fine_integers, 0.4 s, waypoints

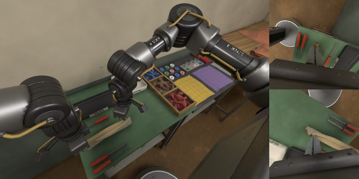R 437 25 120, -1 0 -100, -60 80 0, 2. L 426 223 126, 0 0 -100, 100 3 0, 2. Base. Camera 198 175 615, 52 -43 -74, -60 -80 5
43677,2550,11990,9987,-29698,15,175,42610,22282,12618,21823,22578,21,181,0,0,0

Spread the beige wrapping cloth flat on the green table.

43710,3788,13606,11327,-29283,114,128,43078,23378,14963,21745,22652,34,308,20,0,4
